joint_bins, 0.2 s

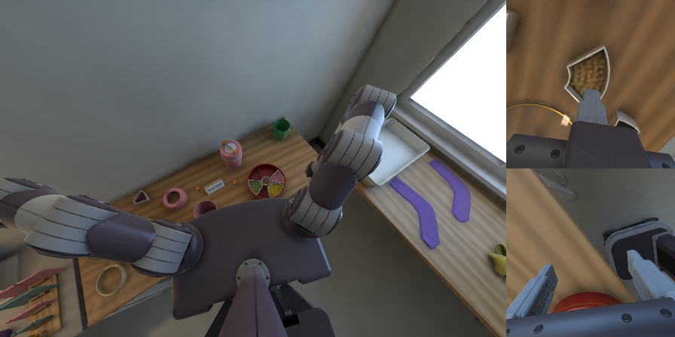R joints 44 44 34 109 -1 -6 -126, 261 -380 100, 0 0 -100, -99 12 0, 94. L joints 61 48 35 92 0 5 -120, 227 487 84, 0 0 -100, -86 -51 0, 0. Torso joints 840. Base. Camera 2 -13 915, 43 -10 -90, -23 -97 0

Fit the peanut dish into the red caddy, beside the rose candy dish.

128 128 128 128 128 128 128 255 126 137 128 120 127 127 128 0 128 128 128 128
